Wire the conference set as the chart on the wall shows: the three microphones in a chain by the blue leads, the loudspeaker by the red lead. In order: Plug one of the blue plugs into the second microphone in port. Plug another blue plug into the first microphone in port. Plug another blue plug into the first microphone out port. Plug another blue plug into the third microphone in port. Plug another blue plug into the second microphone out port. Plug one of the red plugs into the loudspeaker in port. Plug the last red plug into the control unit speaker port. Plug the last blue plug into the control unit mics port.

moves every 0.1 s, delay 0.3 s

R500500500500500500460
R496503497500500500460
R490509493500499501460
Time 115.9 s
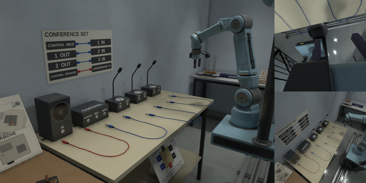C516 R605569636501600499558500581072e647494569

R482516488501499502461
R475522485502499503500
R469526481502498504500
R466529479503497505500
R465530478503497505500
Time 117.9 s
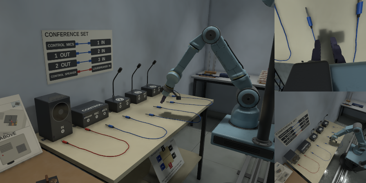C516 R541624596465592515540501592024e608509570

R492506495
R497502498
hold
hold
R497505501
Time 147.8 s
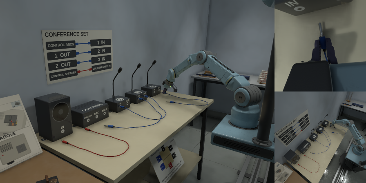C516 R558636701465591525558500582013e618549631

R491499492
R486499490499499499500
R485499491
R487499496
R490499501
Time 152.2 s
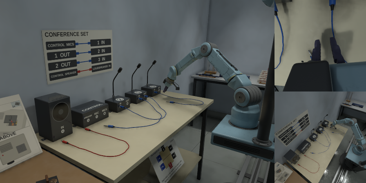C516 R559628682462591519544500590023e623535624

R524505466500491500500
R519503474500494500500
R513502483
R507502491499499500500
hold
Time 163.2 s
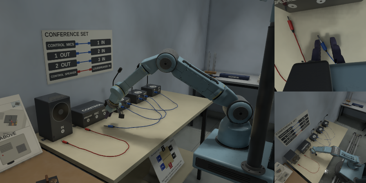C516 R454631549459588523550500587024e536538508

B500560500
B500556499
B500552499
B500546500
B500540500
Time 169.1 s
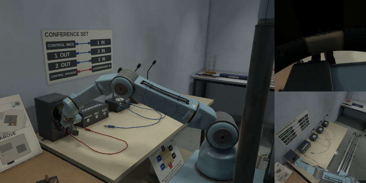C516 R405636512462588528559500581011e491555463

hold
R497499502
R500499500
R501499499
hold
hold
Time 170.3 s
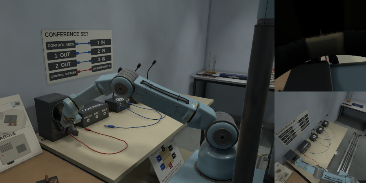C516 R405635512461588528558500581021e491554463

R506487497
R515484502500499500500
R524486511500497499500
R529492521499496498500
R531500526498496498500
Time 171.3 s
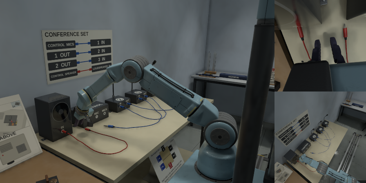C516 R422629523462589524552500585024e502540473

R511502511
R505501505
R502500502
hold
hold
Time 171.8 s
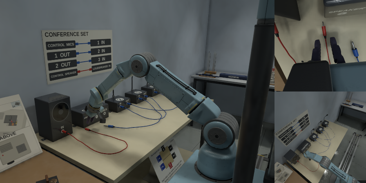C516 R434632533463591521548500588024e509538484

R496509502
R493518504
R490524505499500500500
R490524505
R492520505
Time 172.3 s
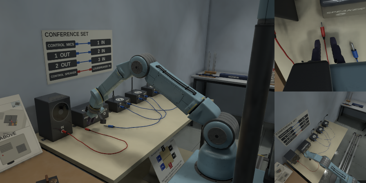C516 R433634535463591521548499587024e508539484

R495512503
R498505501
hold
hold
hold
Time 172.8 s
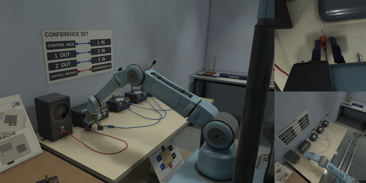C516 R429644537463591520548500587024e504550488

R500499500500500500476
hold
R500500500
hold
hold
hold
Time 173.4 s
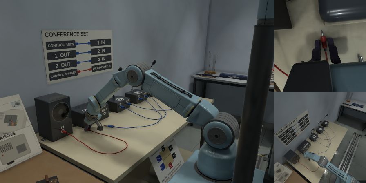C516 R429644537463591520548500587013e504550488

R500499500
R500494500
R500487499500501500500
R500481497500505500500
R500480494500509500500
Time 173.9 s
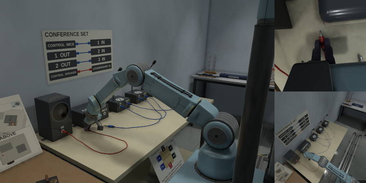C516 R429644537463591520548500587010e504550488

R500483493500508500500
R500489493500505500500
R500495496
hold
hold
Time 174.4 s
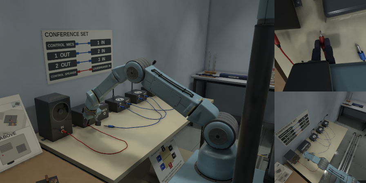C516 R429634534465591524557500582010e503544481

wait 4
R499501499
hold
R500500500
hold
hold
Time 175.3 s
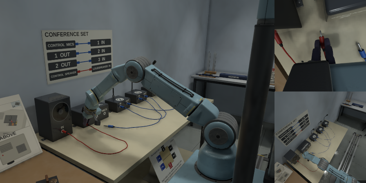C516 R429634533466591524558500581010e503543480

R500500501
R503500505
R507501509
R511502515
R512502519500501499500
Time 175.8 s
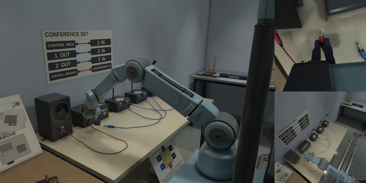C516 R429634534466591524558500581010e503543480

R511502519
R509502517
R505501513
R500500510
R495500508
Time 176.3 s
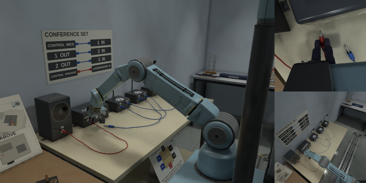C516 R435635542467591525559500581010e506544485

R493500507
R490500507
R489500508
R489499507
R492499505
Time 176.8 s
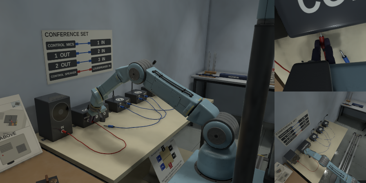C516 R434635547467591525559500581010e506547489

R493499504
hold
hold
R498499501
R500499499
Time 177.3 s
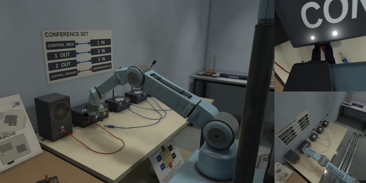C516 R431635549468592524559500581010e504551490

R501499499
hold
hold
R500500500
hold
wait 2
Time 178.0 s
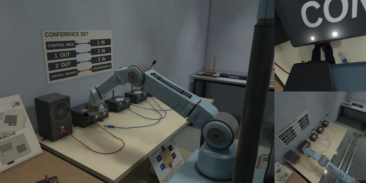C516 R431636549467591525559500581010e505550490

R500500500500500500514
hold
hold
hold
R502497498
R507492494
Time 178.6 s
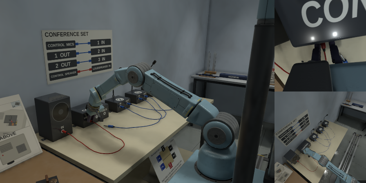C516 R431636549467591525559500581024e505551490

R514487490500499500500
R523484487500495500500
R532486489500491500500
R537493494500487500500
R538501498500484499500
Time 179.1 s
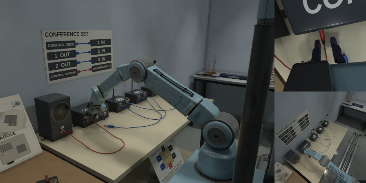C516 R435632546466591524558500582024e507545488

R538504501500484499500
R537505502500485500500
R535505502500486500500
R530504502500489500500
R522504501500493500500
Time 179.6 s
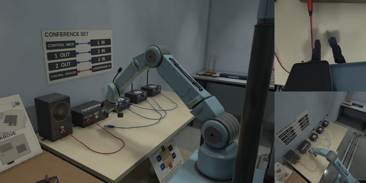C516 R456629544461591515534499594024e525531496

R513503501
R506501501
hold
hold
hold
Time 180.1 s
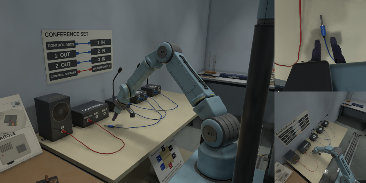C516 R468631545459591510521499598024e539529505

hold
hold
R500500501
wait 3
R496509501
R492518501499500500500
R489524501
R488524502
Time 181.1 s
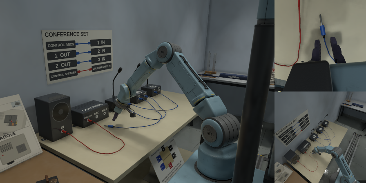C516 R468631545459591509521499598024e539529505

R491520502
R495512502
R498505500
hold
hold
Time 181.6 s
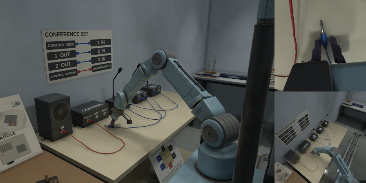C516 R463643546459591508521500598024e533538509

hold
R500500500500500500476
hold
hold
hold
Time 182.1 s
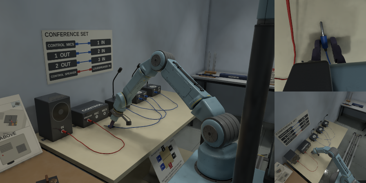C516 R462644546459591509521500598024e532539509

hold
hold
R500496500
R500489500
R499482501500502501500
R498477503500506501500
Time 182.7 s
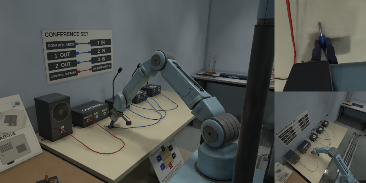C516 R462644546459591509521500598014e532539509

R495479506500510500500
R490485509500512500500
R486491512500514500500
R486495513500515500500
R486498513500514500500
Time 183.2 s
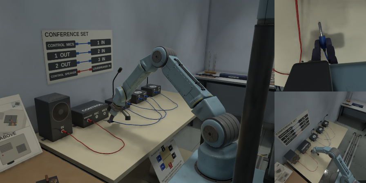C516 R461635547459590512529500596014e532533504

R487500512500512500500
R488500511500509500500
R490499509501506500500
R494500506500504500500
hold
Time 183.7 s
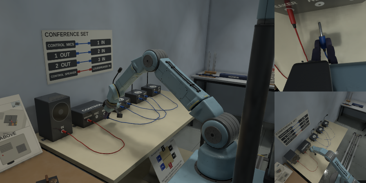C516 R454632554464591522553501585014e521537498

hold
hold
hold
R504502506
R508504512
R512505518
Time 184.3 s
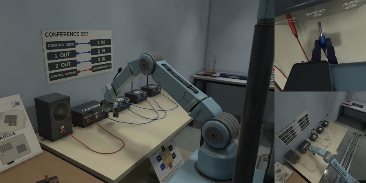C516 R451632557465591524558500581014e518539497

R514506522
R514506523
R512505521
R507504516
R501503511
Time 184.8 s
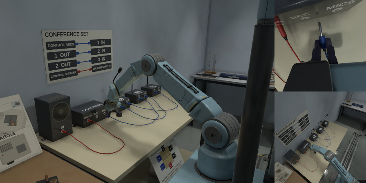C516 R456634564465591524558500581014e521542502

R495501509501500500500
R492500507
R488500508
R486499510
R486500510
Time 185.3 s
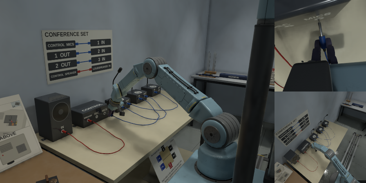C516 R458636572465591524558500581014e523546507

R486500510
R488500508
R491500505
hold
hold
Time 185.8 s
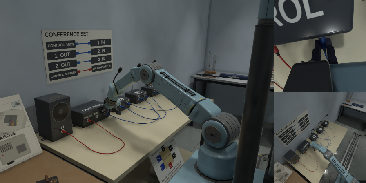C516 R453636577466591524558500581014e519554509

R498500501
R501500499
hold
R501500498
hold
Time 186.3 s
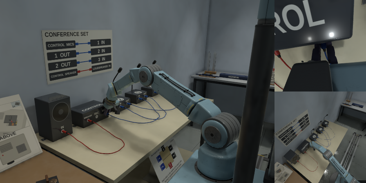C516 R452636577466591524558500581014e518555509

hold
R500500500500500500500
hold
hold
hold
R500500500500500500510
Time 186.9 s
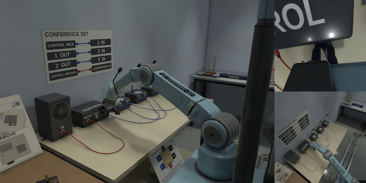C516 R452636577465590525558500581014e519554509

hold
hold
hold
R501497499
R504490496
R508482492
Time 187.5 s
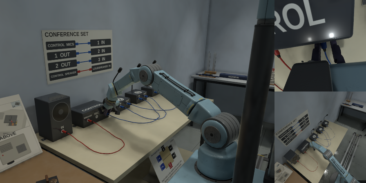C516 R452636577465590525558500581024e519554509

R514474487
R520469484
R524467482
R527469481499500500500
R529470480
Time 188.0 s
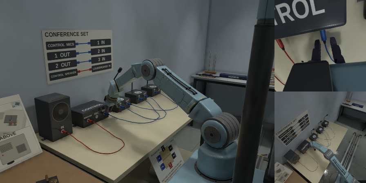C516 R455629574465590525558500581024e522545506

R529469481
R529469480
R529470480
R529470480
R528471481
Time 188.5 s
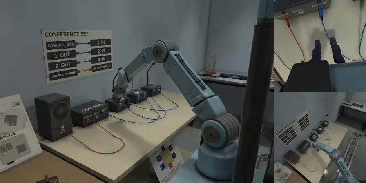C516 R470611563465590525558500581024e535524496

R528472482
R523476484
R518481488
R511488492
R505495497
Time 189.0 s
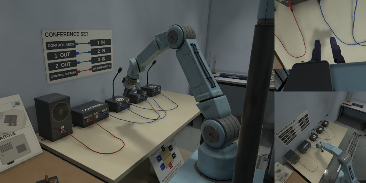C516 R485595553465590525558500581024e549508484

hold
R500500500
hold
hold
hold
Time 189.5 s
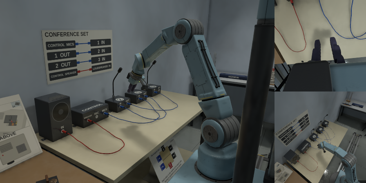C516 R491589549465591524558500581024e554504479

hold
hold
hold
hold
hold
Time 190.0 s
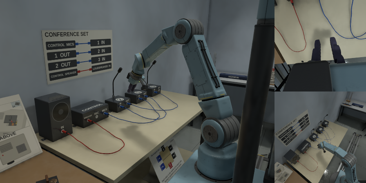C516 R491589549465591524558500581024e554504479

hold
hold
hold
hold
hold
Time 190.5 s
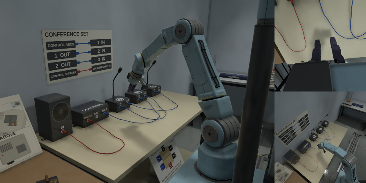C516 R491589549465591524558500581024e554504479

done
